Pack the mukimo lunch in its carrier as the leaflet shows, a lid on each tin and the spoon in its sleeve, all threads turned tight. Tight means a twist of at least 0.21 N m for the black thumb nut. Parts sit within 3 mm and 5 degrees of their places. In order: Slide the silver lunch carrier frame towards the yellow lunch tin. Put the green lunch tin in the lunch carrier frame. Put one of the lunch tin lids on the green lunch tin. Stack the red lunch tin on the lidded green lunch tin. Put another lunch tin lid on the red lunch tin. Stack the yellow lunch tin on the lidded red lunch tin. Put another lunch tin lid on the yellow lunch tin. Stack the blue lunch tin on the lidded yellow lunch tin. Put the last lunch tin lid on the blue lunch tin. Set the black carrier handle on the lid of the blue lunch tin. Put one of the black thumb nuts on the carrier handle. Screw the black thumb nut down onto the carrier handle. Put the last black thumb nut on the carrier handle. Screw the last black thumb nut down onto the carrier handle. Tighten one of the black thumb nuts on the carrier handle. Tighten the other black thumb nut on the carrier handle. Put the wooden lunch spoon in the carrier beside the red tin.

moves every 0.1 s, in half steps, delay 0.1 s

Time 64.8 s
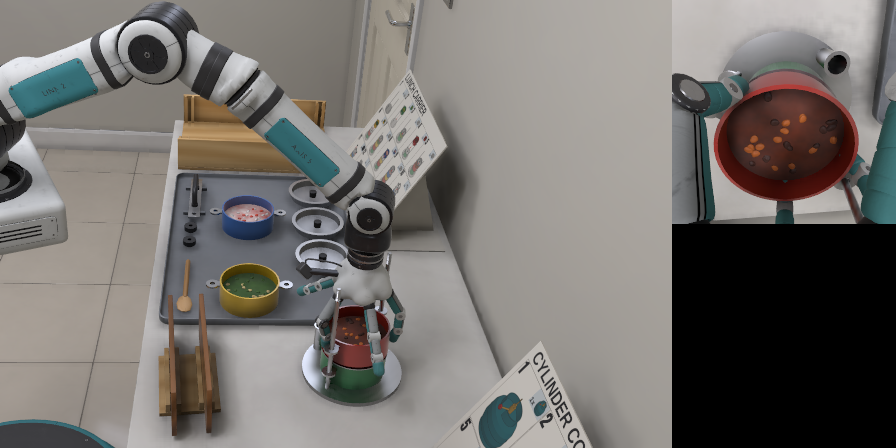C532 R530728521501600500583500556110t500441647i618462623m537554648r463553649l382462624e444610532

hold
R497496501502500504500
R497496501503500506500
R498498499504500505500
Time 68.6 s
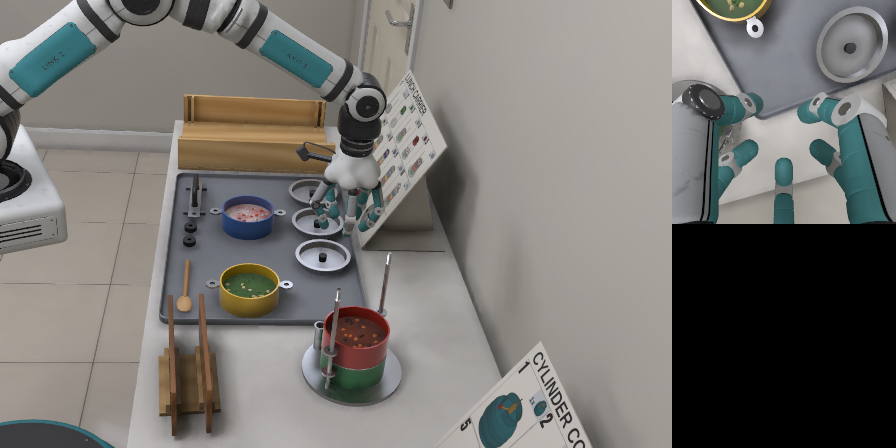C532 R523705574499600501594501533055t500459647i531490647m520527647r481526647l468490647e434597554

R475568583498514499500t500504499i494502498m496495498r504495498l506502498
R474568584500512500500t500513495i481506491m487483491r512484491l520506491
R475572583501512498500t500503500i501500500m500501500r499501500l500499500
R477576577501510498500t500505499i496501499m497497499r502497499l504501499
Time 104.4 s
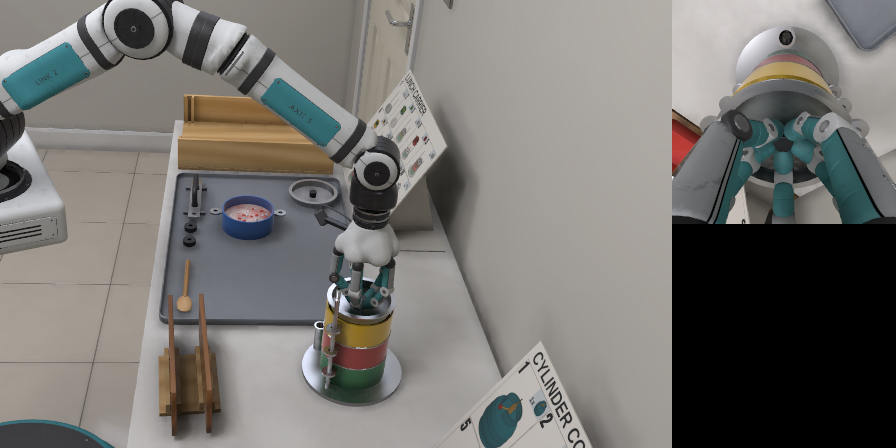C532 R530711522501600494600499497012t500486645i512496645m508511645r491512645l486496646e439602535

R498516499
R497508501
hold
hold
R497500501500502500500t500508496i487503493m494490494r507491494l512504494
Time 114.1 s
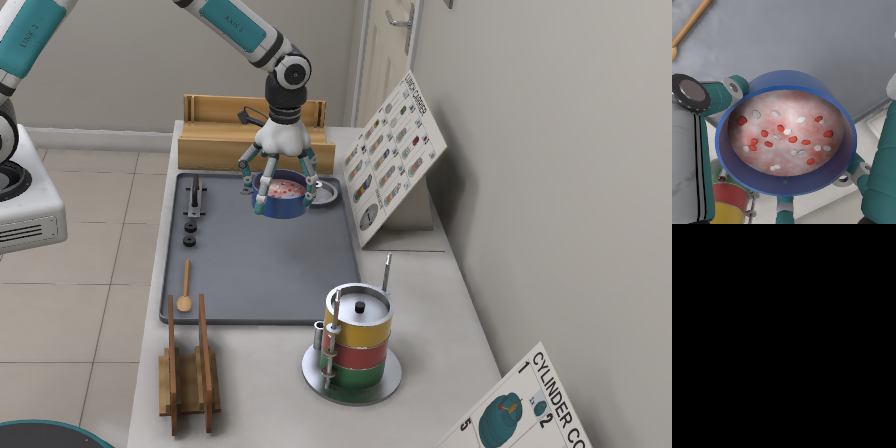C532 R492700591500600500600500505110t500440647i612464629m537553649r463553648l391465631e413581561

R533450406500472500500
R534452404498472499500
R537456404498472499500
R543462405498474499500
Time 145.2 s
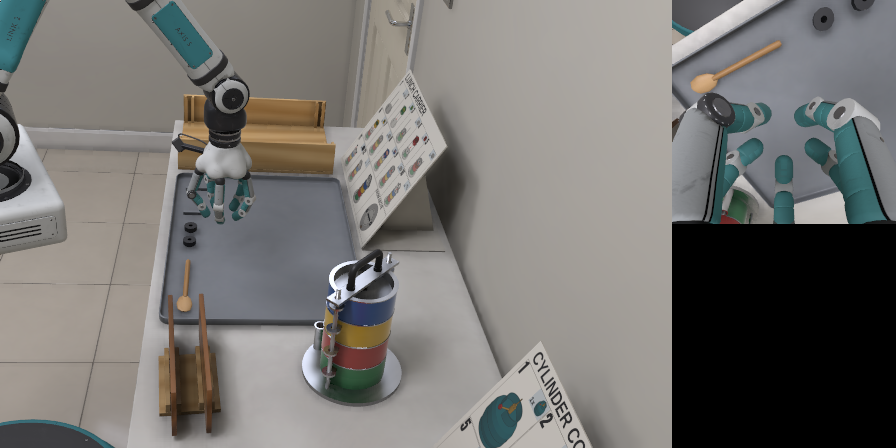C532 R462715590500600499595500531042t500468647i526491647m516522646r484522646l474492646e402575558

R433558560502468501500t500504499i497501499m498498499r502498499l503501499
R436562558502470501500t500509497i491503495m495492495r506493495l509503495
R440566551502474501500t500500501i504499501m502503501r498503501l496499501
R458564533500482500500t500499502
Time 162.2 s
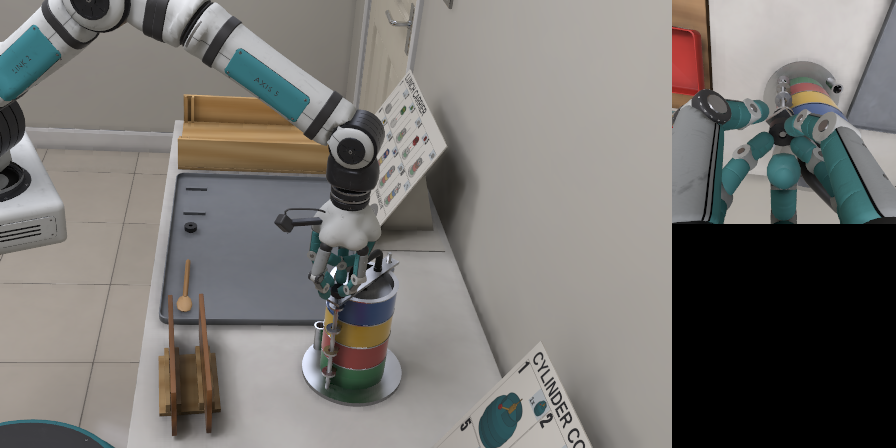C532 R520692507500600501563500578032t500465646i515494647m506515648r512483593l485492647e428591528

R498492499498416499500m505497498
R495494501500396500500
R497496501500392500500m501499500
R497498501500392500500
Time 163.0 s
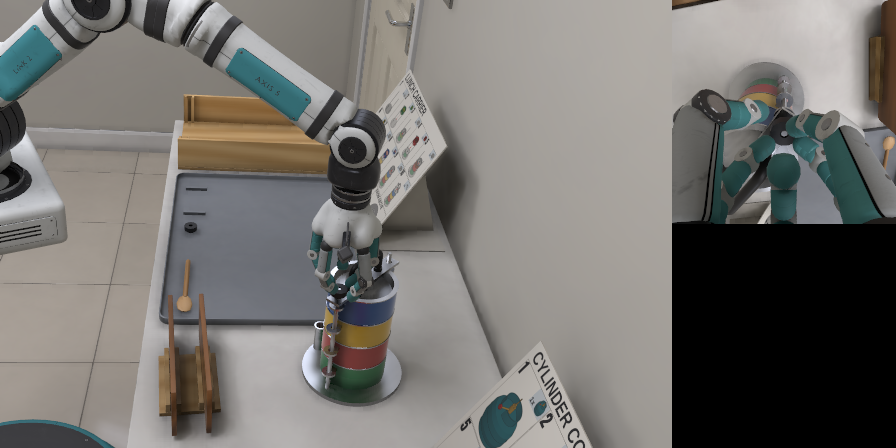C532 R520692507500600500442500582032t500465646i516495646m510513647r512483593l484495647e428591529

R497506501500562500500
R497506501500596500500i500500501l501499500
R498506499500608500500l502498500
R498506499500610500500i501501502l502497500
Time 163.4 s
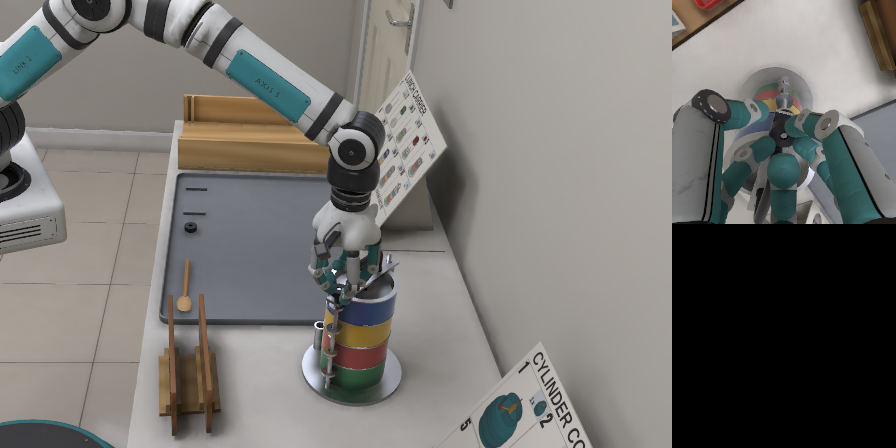C532 R520693507500600500485500599032t500465646i515494646m510513646r512483593l484496647e428591528

R497506501500612500500m499501501l503497500
R497506501500608500500i502502502m498501500
R497502501500574500500
R498494499
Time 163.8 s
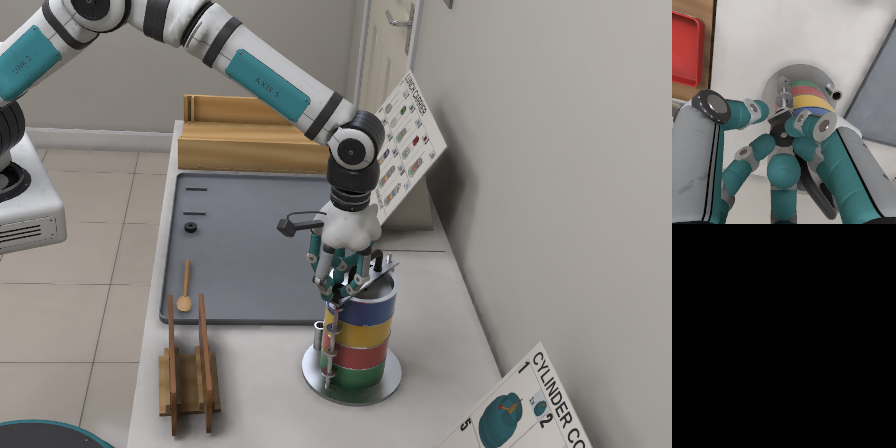C532 R520693507500600500552500585032t500465646i515495647m509513647r512483593l485494647e428591528

R498492499500472500500i501500499m501499500l499502499
R497492501501424498500i501499498
R497494501501400498500i499499498l498502500
R497496501500392500500i500499500
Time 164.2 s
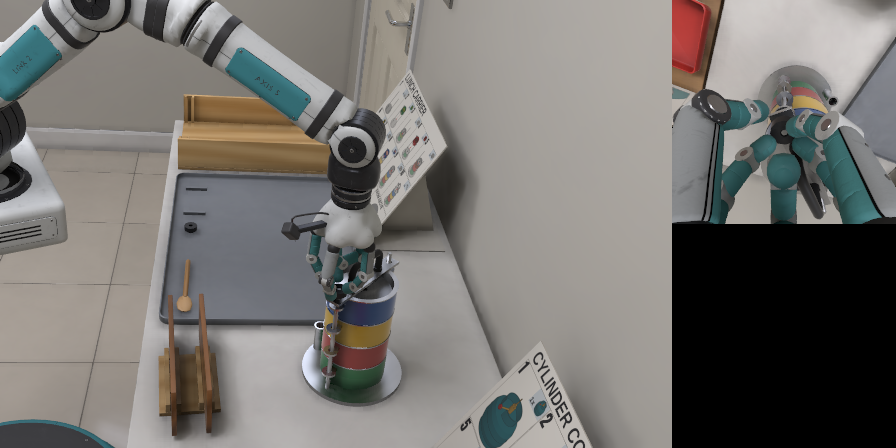C532 R520692507500600500531500595032t500465646i516495646m509513647r512483593l485495646e428591529

R497498501500392500500
R497500501500392500500
R498502499501404498500
R497508501501444498500
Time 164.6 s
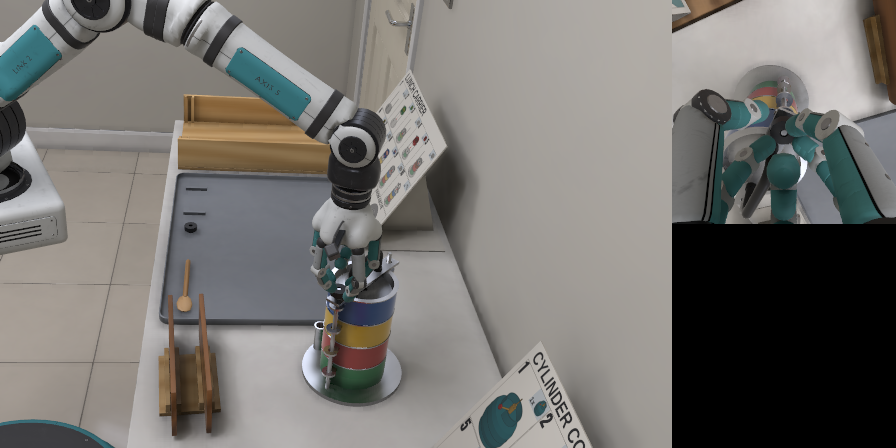C532 R520692507500600500454500589032t500465646i516495647m510513647r512483593l484495647e428591529

R497512501498496499500
R497510501498552499500m501501500
R500510500500592500500m502502501
R500508500500608500500m501505503l500499500
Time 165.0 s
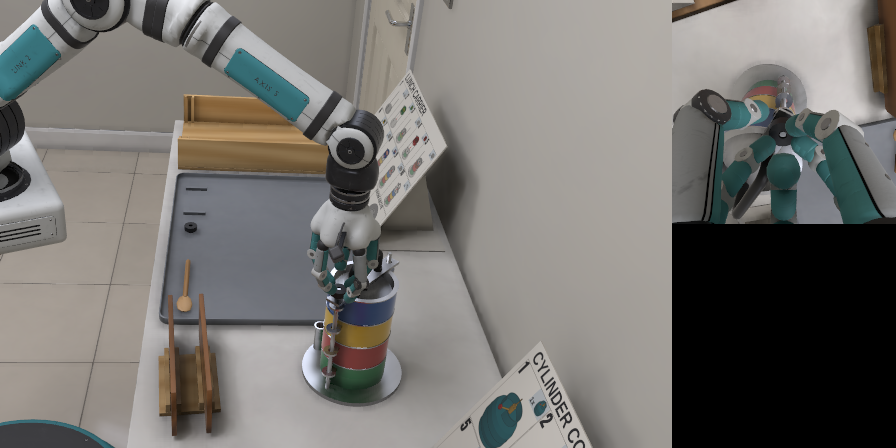C532 R519693507500600500463500593031t500465646i516495647m510511645r512483593l484496647e428591529

R498508499500610500500m500507504l501498500
R498508499500610500500m498508504l501497501
R498508499500610500500m496509504l500497501
R500504500500584500500m496510504l500499500
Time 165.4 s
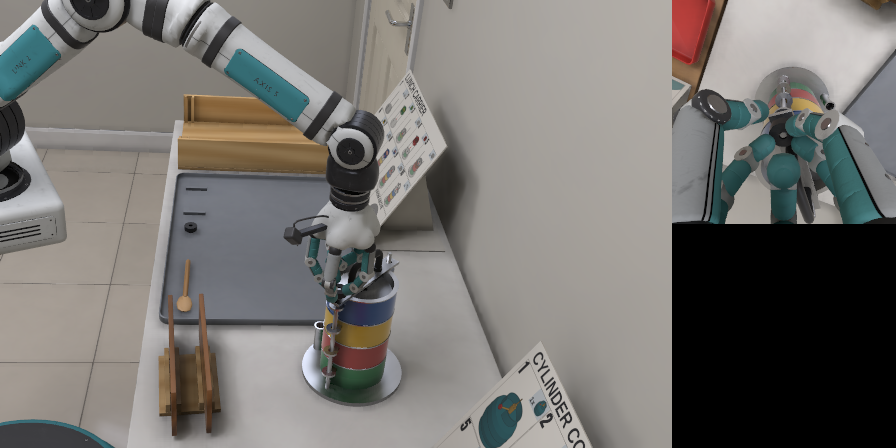C532 R519693507500600500540500592031t500465646i516495647m509512646r512483593l485494647e428591528

R500498500500540500500m498511504l500502499
R501494498500484500500m502511504
R498494499498432499500m504502501
R496494500498402499500m503494498
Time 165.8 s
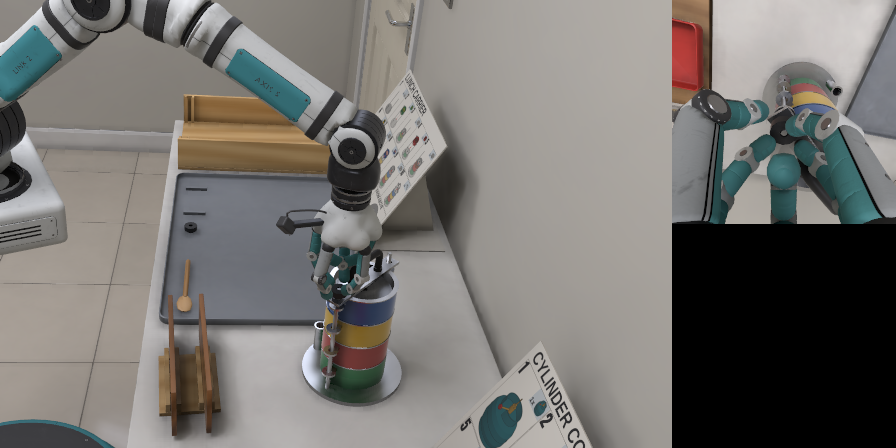C532 R520692507500600501551499586036t500465646i516495647m507522650r512483593l485495646e428591528

R496494500500392500500m502492497
R497496501500392500500
R497500501500392500500m500497499
R497500501500400500500
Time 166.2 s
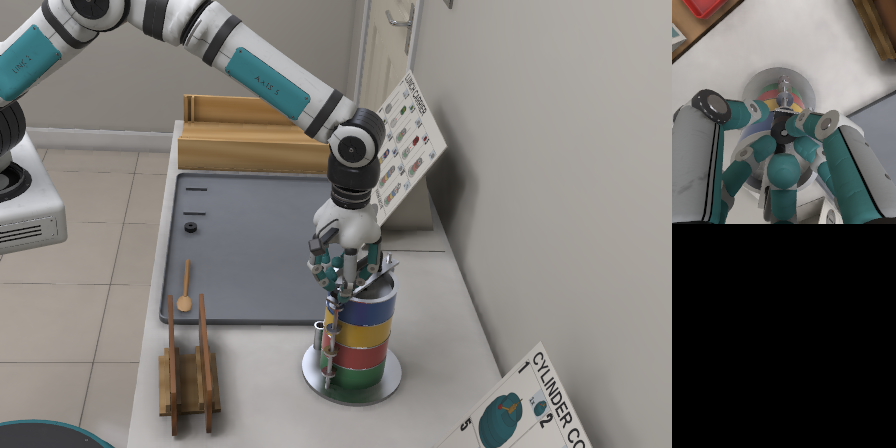C532 R520692507500600500475500597033t500465646i516495647m510514647r512483593l485495646e428591529

R497498501500436500500
R497498501
hold
hold
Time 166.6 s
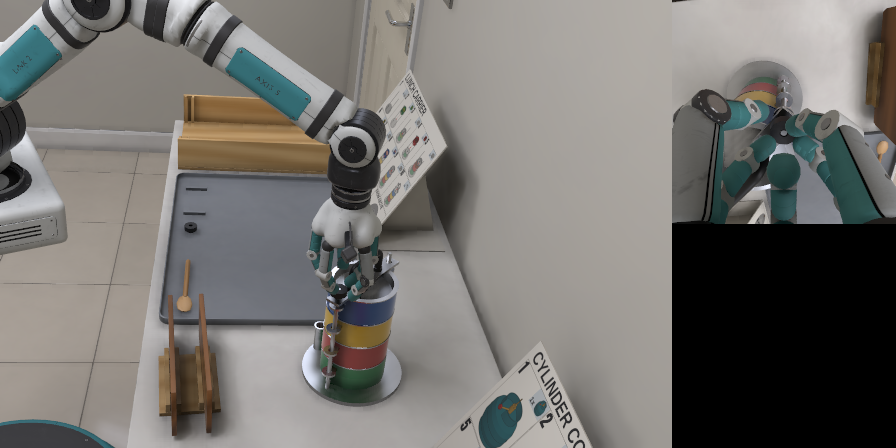C532 R520692507500600500441500581032t500465646i516495647m510513647r512483593l485495646e428591529

R498506499
R498512499500508500500
R497510501500544500500
R497508501500584500500l499500501
R498508499500604500500l499498501
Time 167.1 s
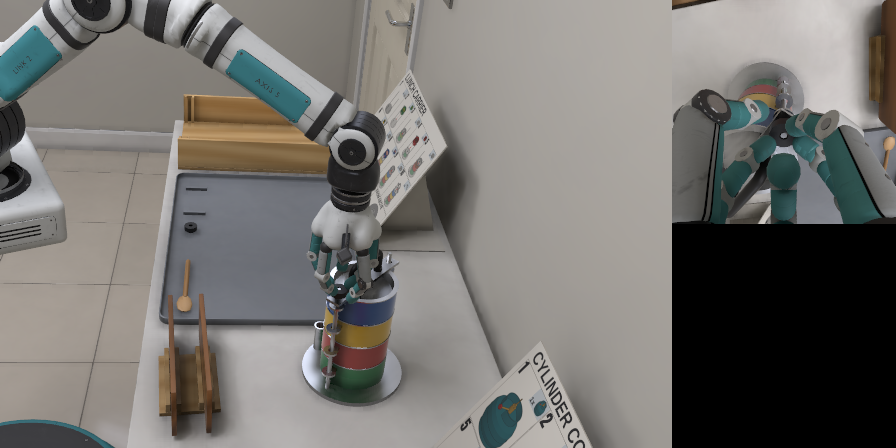C532 R520693507500600500452500588032t500465646i516495647m510512646r512483593l485496646e428591528

R498506499500610500500m497503501l499497502
R498506499500610500500m496505501l499496502
R498508499500610500500m495506501l498495502
R498504499500590500500m495506501l497496502
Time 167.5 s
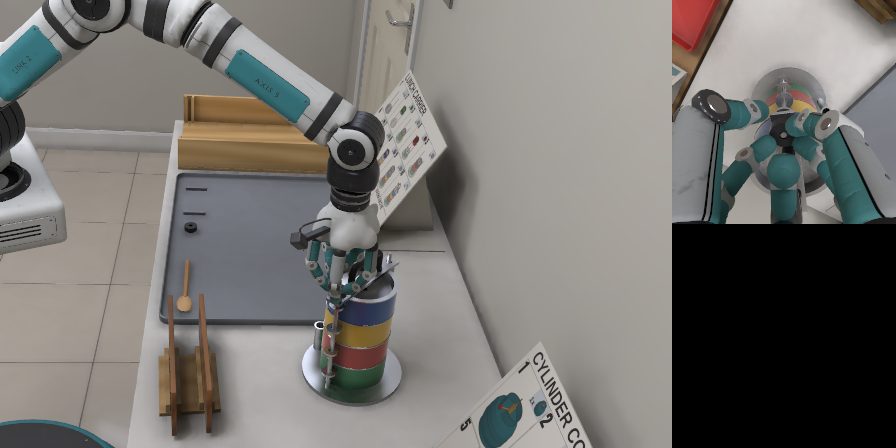C532 R520693507500600500528500596032t500465646i516494647m510513646r512483593l485495646e428591528

R496496500499548502500
R497492501500494500500i499502500m504496499l498501500
R497490501500440500500m504495499l500503499
R497492498500406500500i500501500l501503499
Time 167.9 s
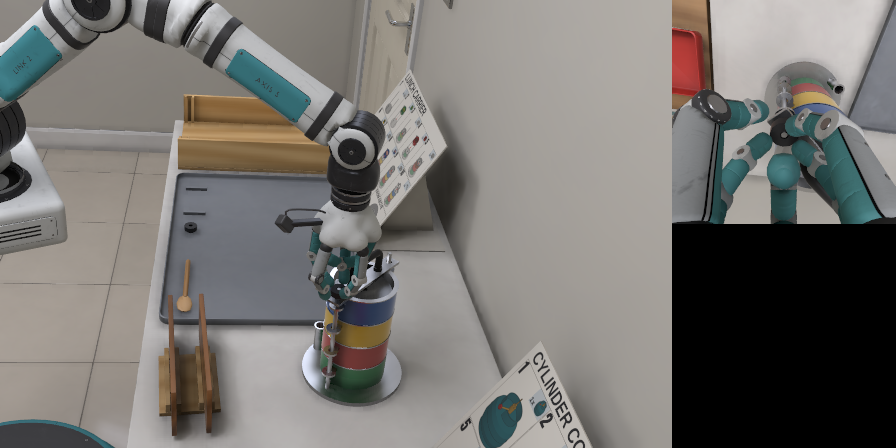C532 R520693507500600500559500581033t500465646i516495647m506517647r512483593l483492648e428591529

R498496499500394500500m501499500
R497498501500392500500i500499500
R497498501500392500500l501500500
R497498501501394498500
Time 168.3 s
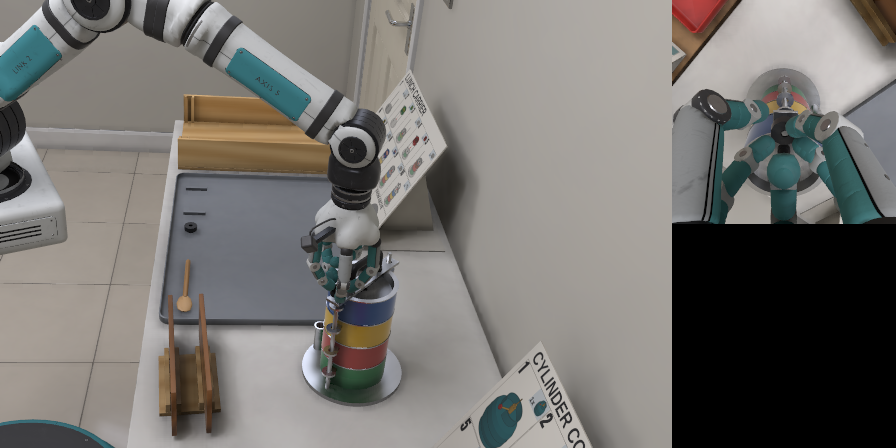C532 R520692507500600500489500599032t500465646i515495647m509513646r512483593l484495647e428591529

R497506501501428498500
R497512501
R497510501500530500500
R497508501500580500500
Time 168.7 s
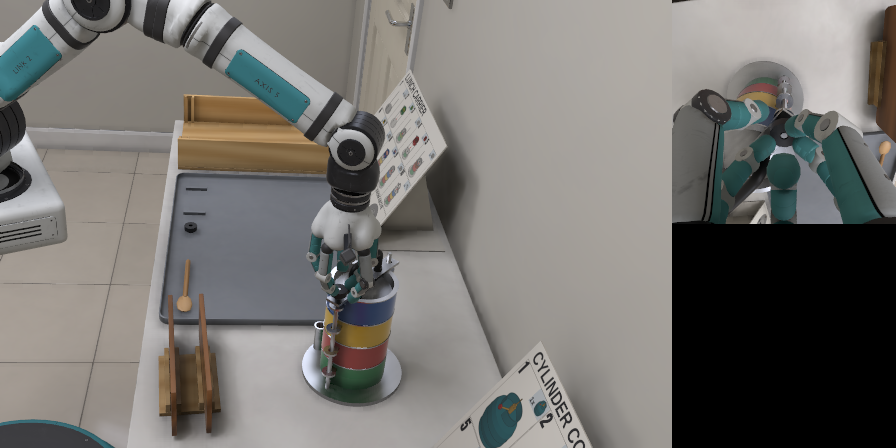C532 R520693507500600500441500581032t500465646i515495646m509513647r512483593l485495647e428591528

R497508501500604500500i501501500l500498499
R497508501500610500500i502502501l500497500
R497508501500610500500l501496499
R499506502500610500500i503503502m499500501l501496500
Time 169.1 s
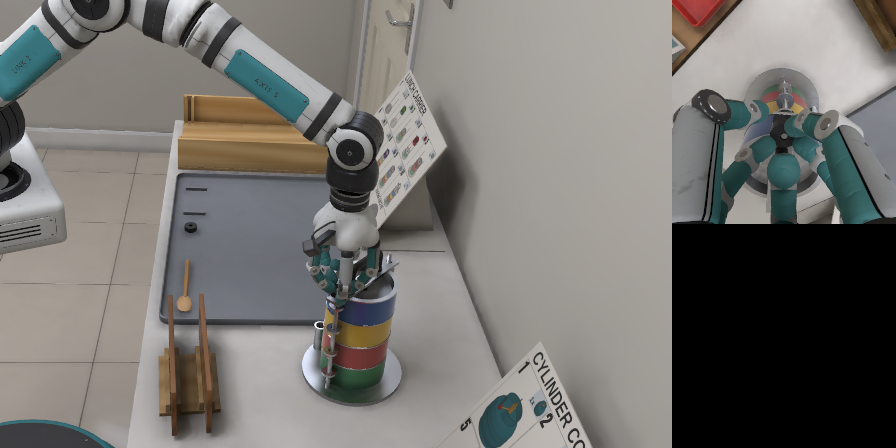C532 R520693507501600500504500600032t500465646i515494646m510513646r512483593l484495646e428591528

R500504500502598501500l501497501
R500498500502558501500i501501500l499502500
R498492499500508500500i501501500l499503500
R497492501498452499500m500501499
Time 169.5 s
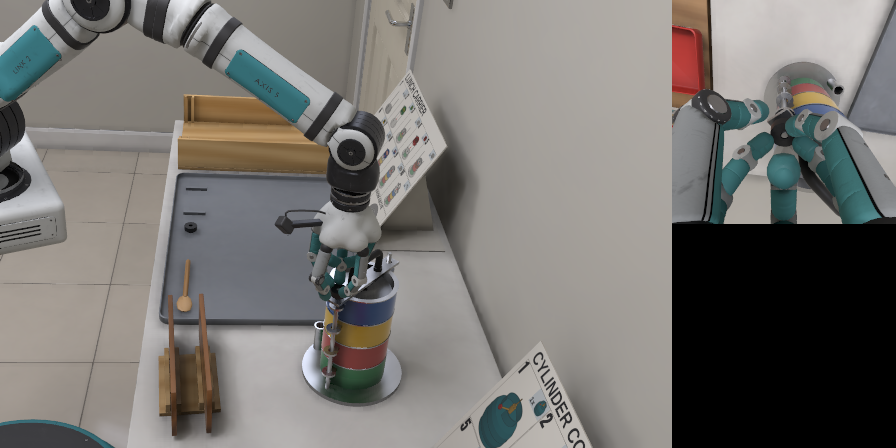C532 R520693507500600500562500578032t500465646i516495647m510513647r512483593l485492647e428591528

R497494501500410500500
R497496501500394500500i500499500m501500499
R498496499500392500500
R497498501500392500500
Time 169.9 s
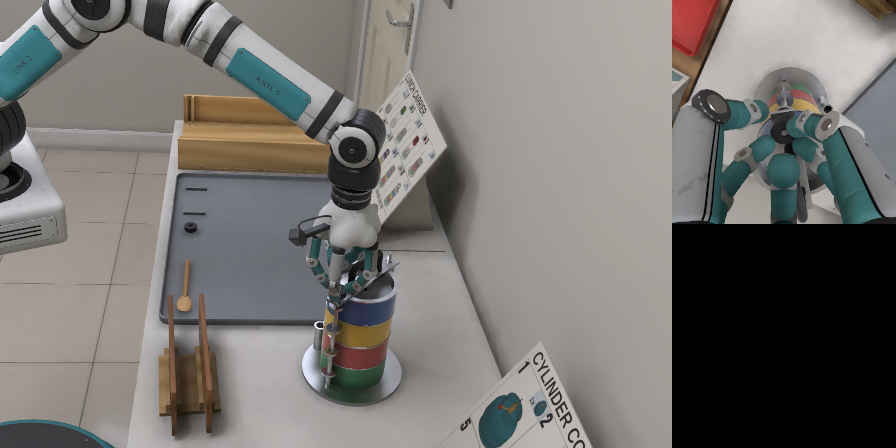C532 R520692507500600500513500599032t500465646i516495647m509513646r512483593l484495646e428591529

R497500501501392498500
R497504501501420498500
R496510500500464500500
R497512501500520500500
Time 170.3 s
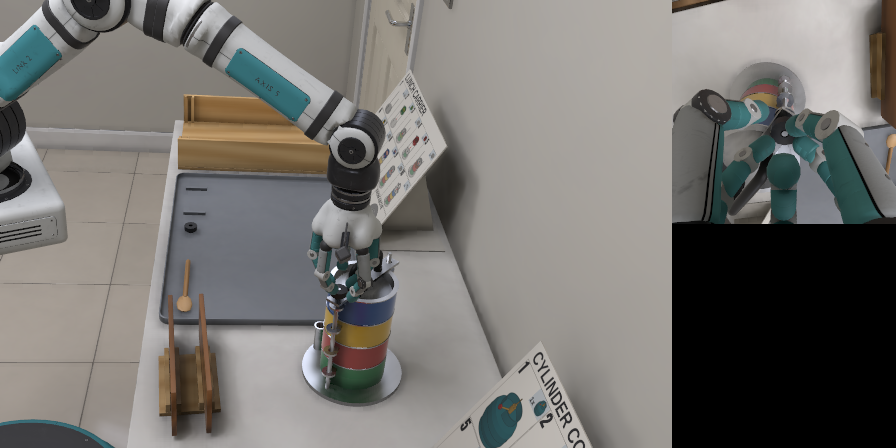C532 R520692507500600500444500583032t500465646i516495647m510513646r512483593l484495646e428591528

R497506501500570500500m500500501l500500501
R498506499500600500500i500501500m498501502
R498506499500610500500i499502500m497502502
R498508499500610500500m496503502l501499501
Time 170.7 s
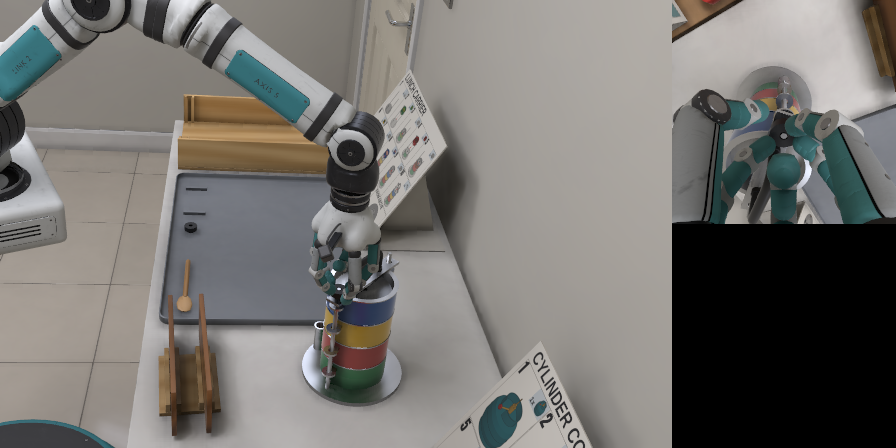C532 R520693507500600500480500598032t500465646i516494647m511512646r512483593l484496646e428591528

R498508499500610500500m495505502l502498501
R498508499500604500500i500499500m495506502
R498502499499566502500m496507501l502499500
R498496499499518502500
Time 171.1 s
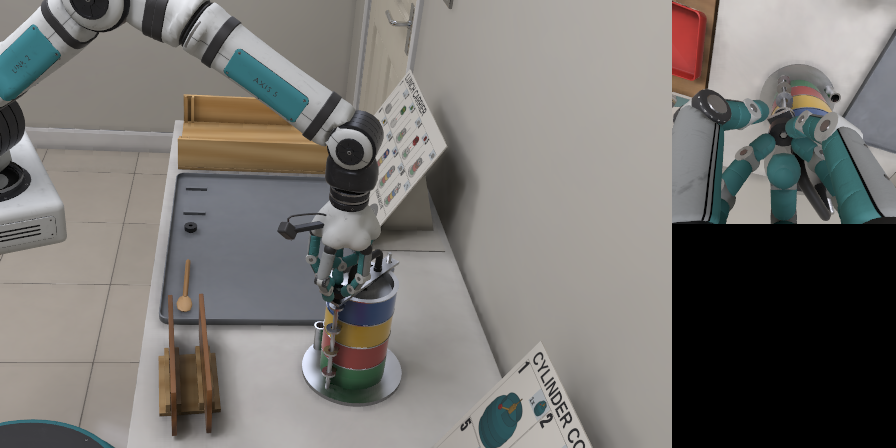C532 R519693507501600500555499584031t500465646i515496647m508513647r512483593l485494648e428591528

R500494500500462500500m504499498l499502498
R499492502500418500500m505495498l496503498
R497494501500396500500m504496499l498501499
R496496500500392500500m500499500
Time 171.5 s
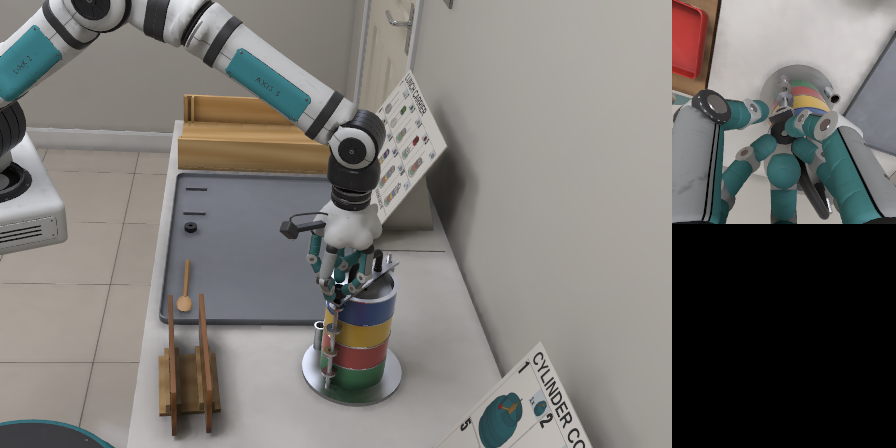C532 R520692507500600500537500593032t500465646i515495647m509514646r512483593l485496646e428591529

R497498498500392500500l501499501
R498500499501392498500
R497504501501412498500
R497510501500454500500
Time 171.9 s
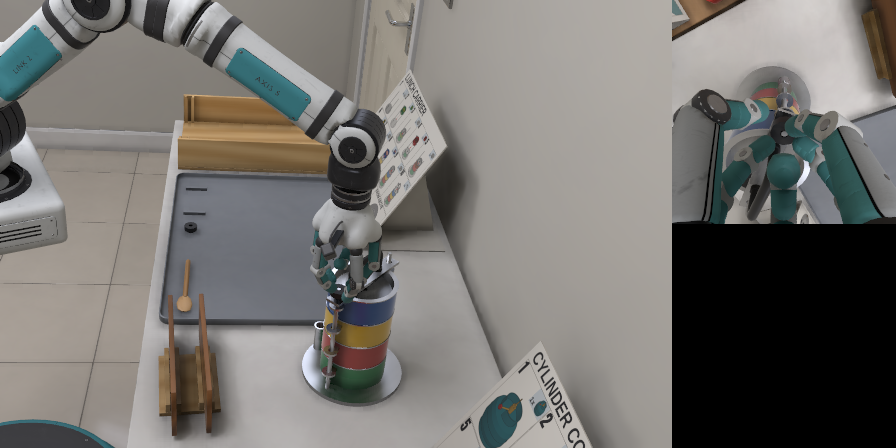C532 R520692507500600500458500591032t500465646i515495647m509513646r512483593l484495647e428591528

R497510501500508500500
R497508501500562500500m500500501
R497508501500596500500i501501500
R497506501500608500500m499502502l500499500
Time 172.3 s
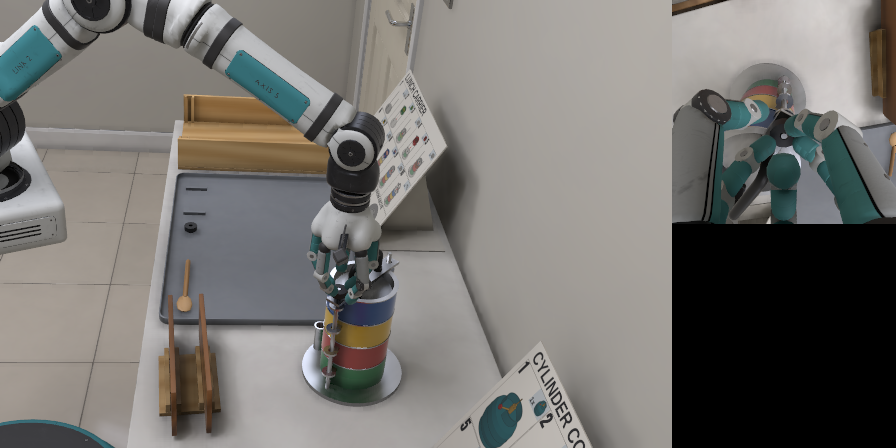C532 R520693507500600500458500591032t500465646i515494647m510512646r512483593l485496647e428591528

R498508499500610500500i502502500m498503502l500498500
R498508499500610500500i501502500m497505502
R498506499500608500500i500501500m497507502l501497500
R498502499499576502500
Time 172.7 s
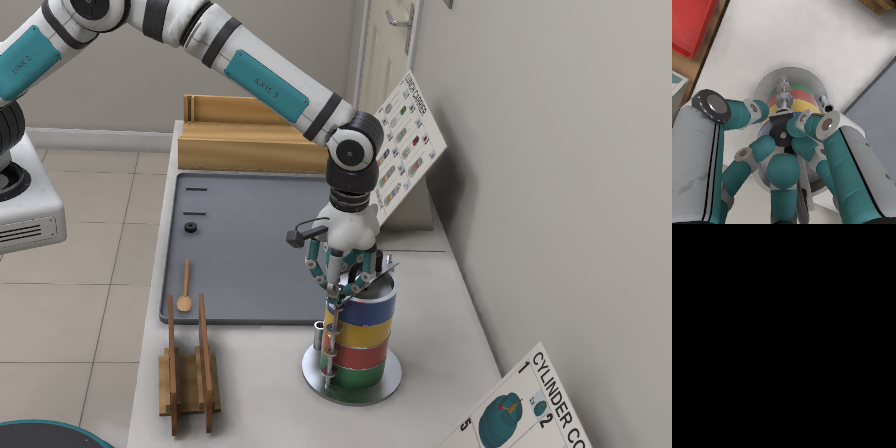C532 R519693507500600500535499594031t500465646i516496647m510511646r512483593l484495647e428591528

R498494499499530502500
R500492500500472500500i499499500m502499499l500502500
R498490499501424498500m503495498l499503500
R496494500500398500500m502496499
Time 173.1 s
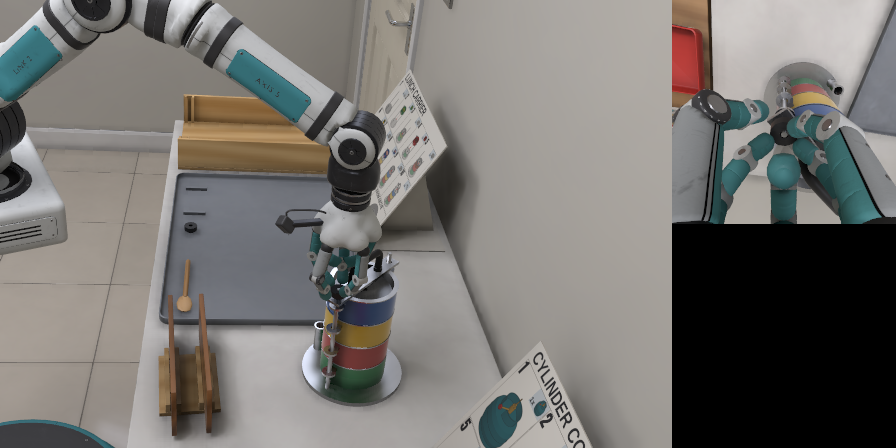C532 R520693507500600500561500580033t500465646i516496647m507517648r512483593l485493647e428591528

R497496501498392499500i500499500l500501500
R499498502498392499500
R497498501500392500500
R496502500500406500500
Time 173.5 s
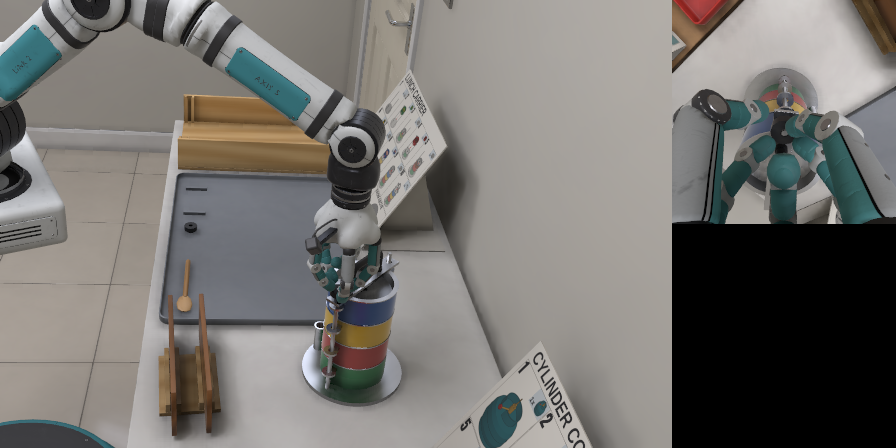C532 R520692507500600500481500598032t500465646i515495647m510513647r512483593l484495647e428591529

R498510499500446500500
R498512499500496500500
R497508501501550498500l500499500
R497508501501590498500m499501500
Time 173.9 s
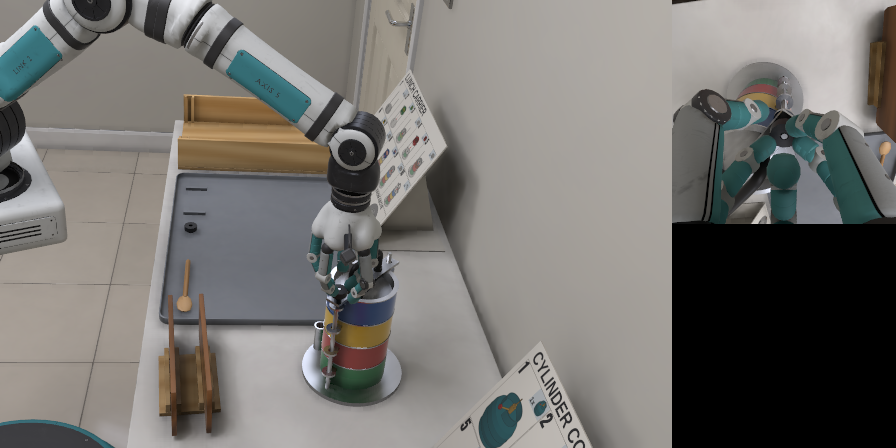C532 R520693507500600500444500583032t500465646i516495646m510513647r512483593l485496646e428591528

R497508501500608500500l500497500
R498508499500612500500i500502501m498503500l501496501
R500506500500610500500l501495501
R498506499502610501500i500503501m498503501
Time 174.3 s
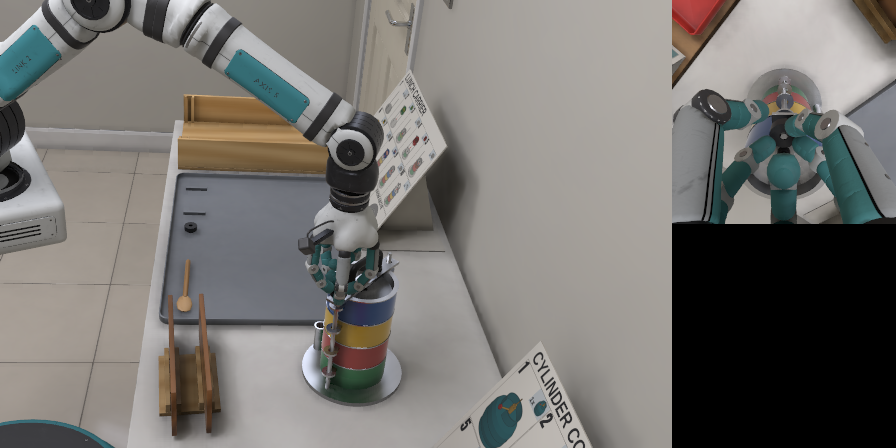C532 R520693507501600500512500599032t500465646i515495646m510513646r512483593l484495646e428591529

R499502502502584501500l500497501
R499496502500540500500
R499492502500484500500i501500499m502497499l500504499
R497492501500432500500m502497499l500504499
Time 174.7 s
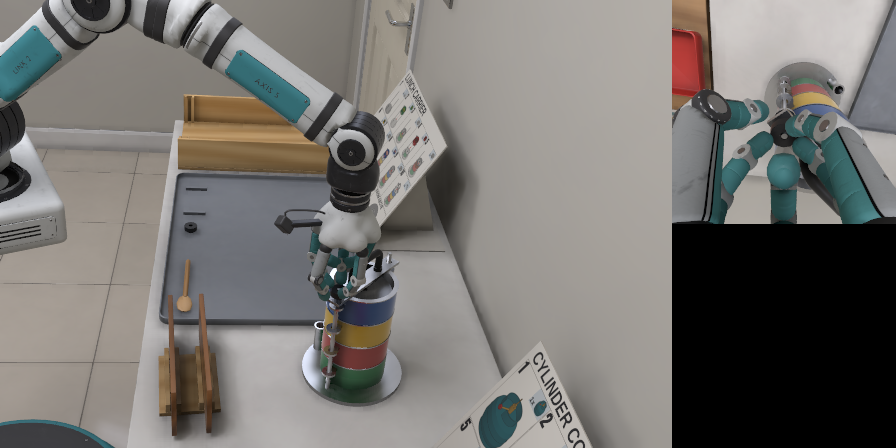C532 R520693507500600500563500578033t500465646i515496647m508516647r512483593l485491648e428591528

R498494499501402498500
R498496499501392498500i500499500
R497498501500392500500
R497498501498392499500
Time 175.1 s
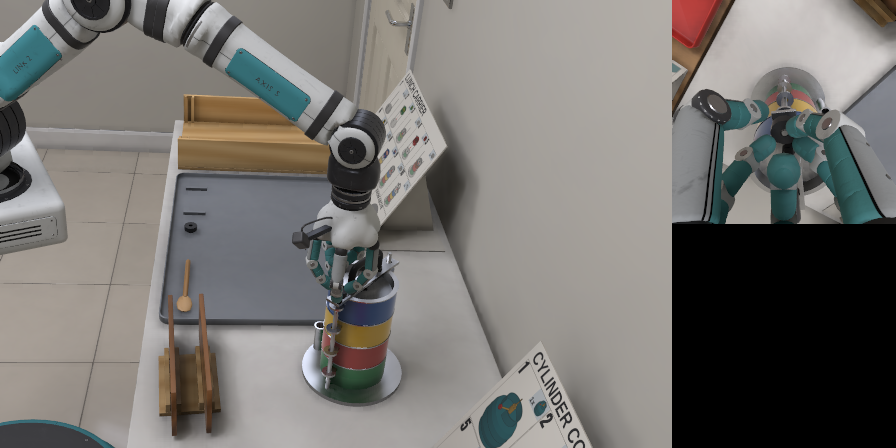C532 R520692507500600500505499600032t500465646i516495646m510513646r512483593l485495647e428591528

R497500501500398500500
R496498500500436500500
hold
R497498501
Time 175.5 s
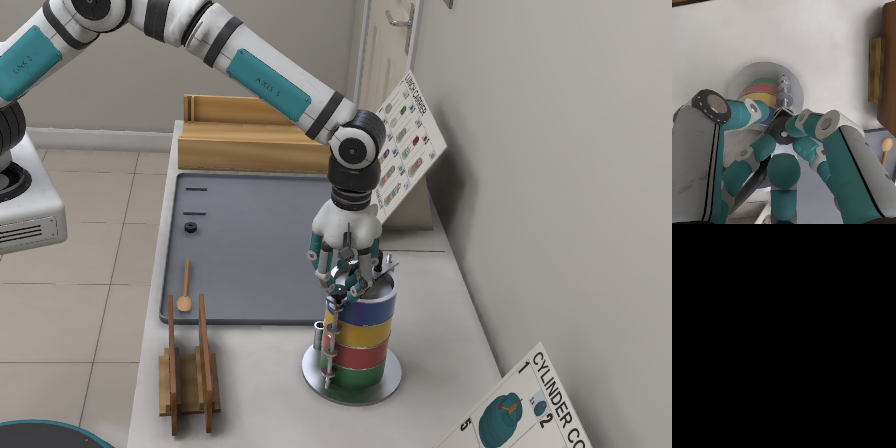C532 R520692507500600500442500581032t500465646i516495646m510513646r512483593l485495647e428591529

R497498501500500500500
hold
hold
R498506499
R498514499501508498500
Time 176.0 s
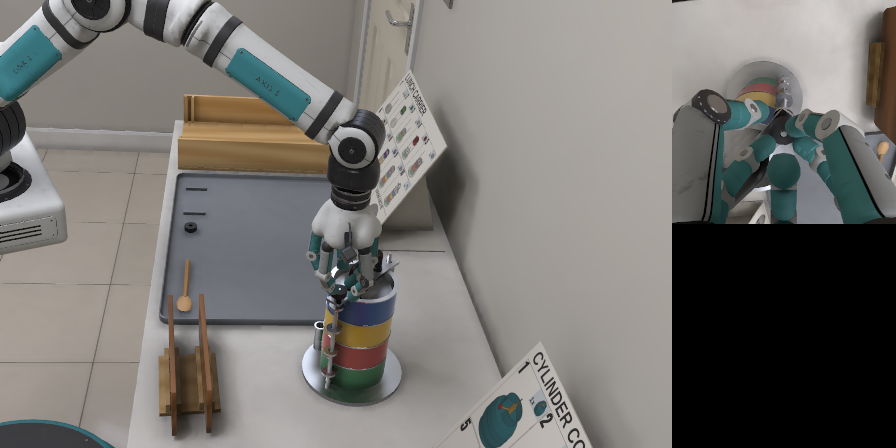C532 R520692507500600500441500581032t500465646i516495646m510513646r512483593l485495647e428591529

R497510501501544498500
R497508501500584500500m499501501l499499501
R497508501499604502500m497502501l499498501
R497508501499610502500m495504502
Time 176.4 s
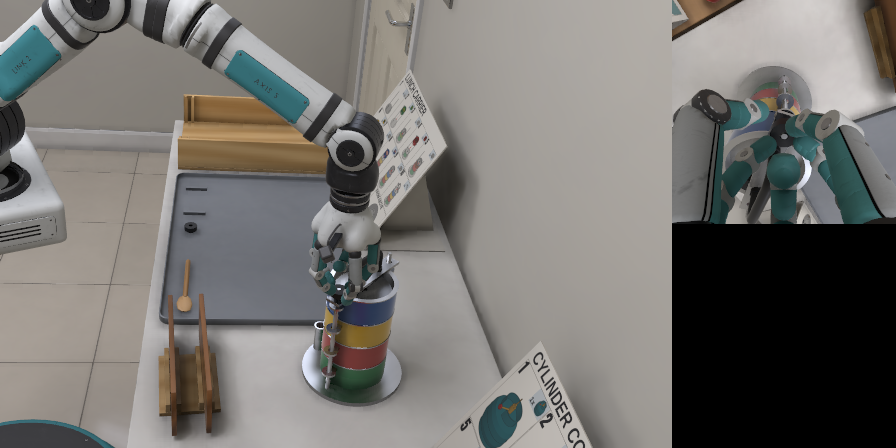C532 R520693507500600500478500598032t500465646i516495646m511512646r512483593l485496646e428591528

R498508499500610500500m494505502l498497501
R498508499500610500500m494506502l498497502
R500504500500590500500m494507502
R501498498500548500500
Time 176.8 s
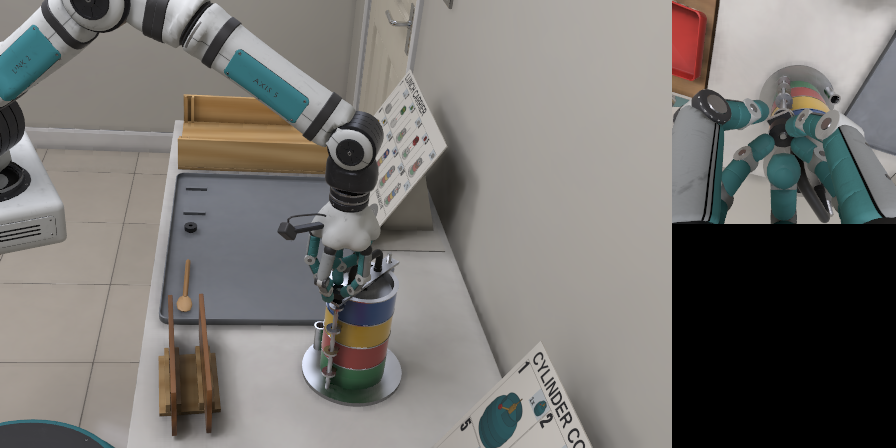C532 R519693507500600500554500584031t500465646i516495646m507513647r512483593l484493647e428591528

R501494498500494500500m504499499l500503499
R498492499500440500500m509496498
R497492501500406500500m506496498
R497496501500394500500m501500500
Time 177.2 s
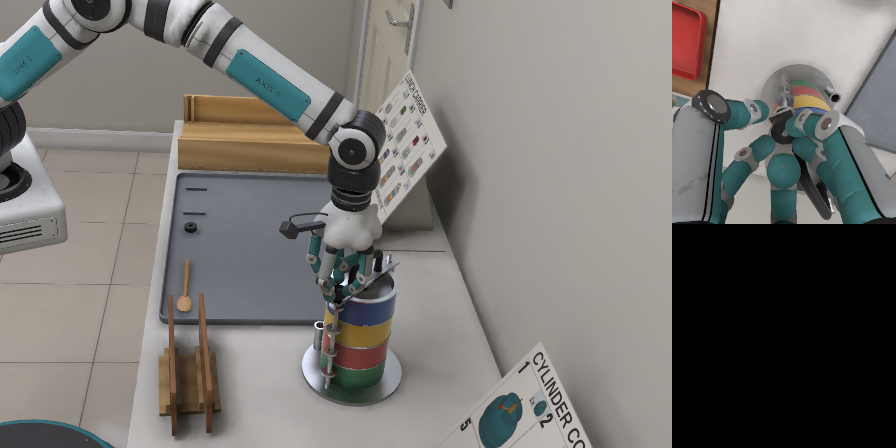C532 R520692507500600500538500592032t500465646i516495646m511512646r512483593l485495646e428591528

R497498501500392500500
R497498501500392500500l500499500
R497500501501394498500m499500500
R497506501501428498500
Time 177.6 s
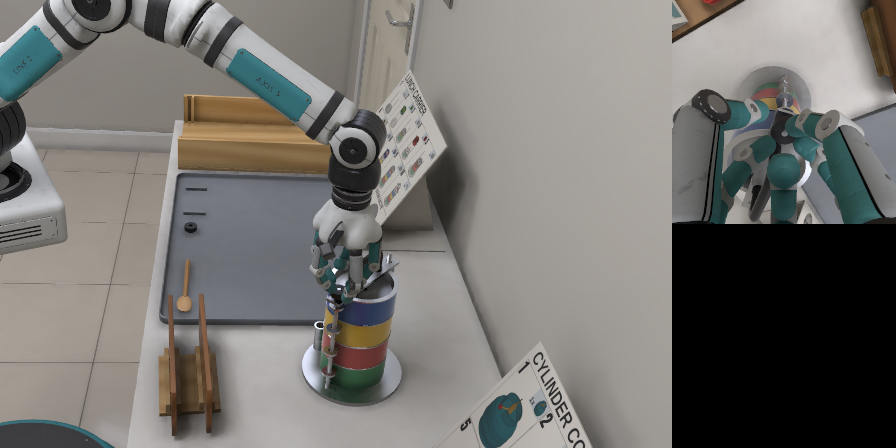C532 R520692507500600500470500595032t500465646i516495646m510513646r512483593l485495646e428591528

R496512500
R497510501498530499500
R498506499498578499500m500500501
R498506499500604500500i500501501m499501502l500500501
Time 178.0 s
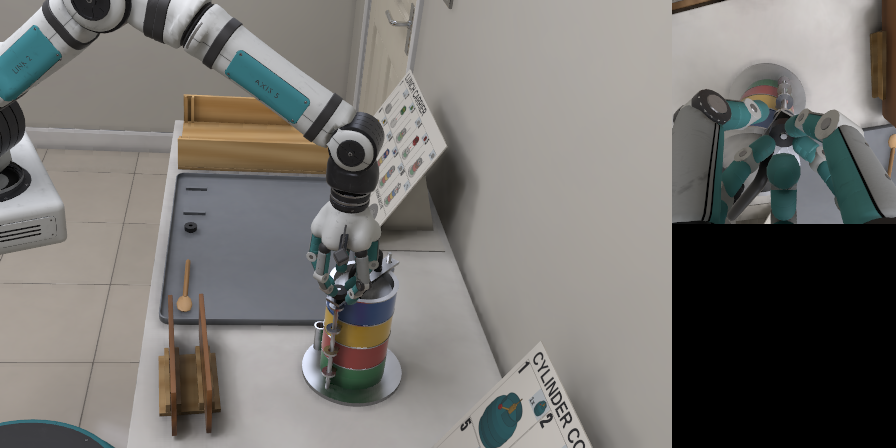C532 R520693507500600500456500590032t500465646i515494646m510512646r512483593l484495646e428591528

R498506499500610500500m498503502
R500508500500610500500i500502501m496505502
R500508500500612500500i500502501m496507503l501499501
R498506499500598500500m495508503
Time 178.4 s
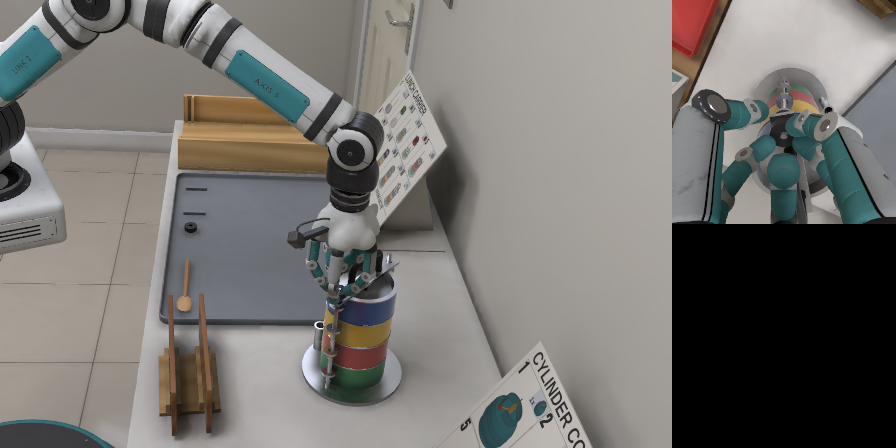C532 R519693507500600500533500594031t500465646i515495647m510512646r512483593l485495647e428591528

R500500500500558500500
R500494500500508500500i500498499m501501499l500501499
R500492500500452500500m505497498l499501498
R498492499500410500500i500498498m503496498
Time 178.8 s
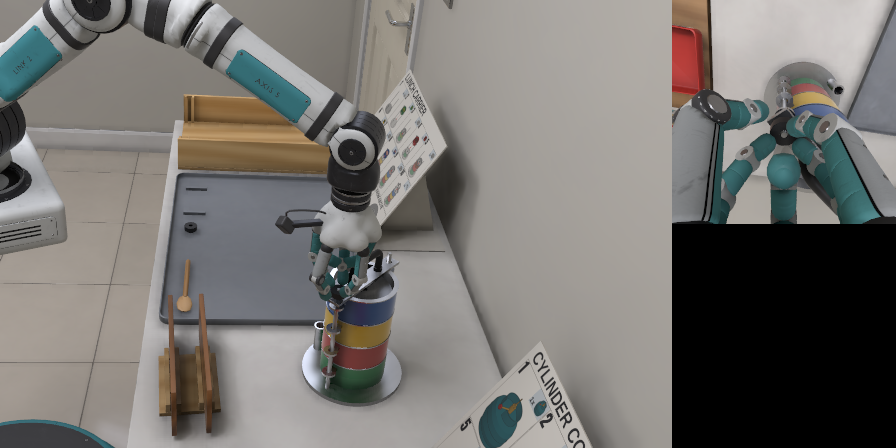C532 R520693507500600500557500582032t500465646i515496647m508515648r512483593l485495647e428591528

R496496500500394500500i500499499
R496498500501392498500l500500501
R497498501501392498500i500500501
R497498501500392500500
